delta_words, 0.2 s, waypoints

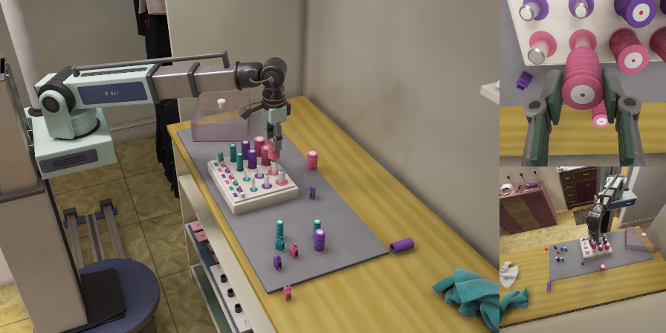R 48 826 1320, 0 100 0, -37 0 93, 35. Base. Camera 1854, -2 57 82, 100 3 0

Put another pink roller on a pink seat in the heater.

R down 10 tipaway 0 close 8 B500500500
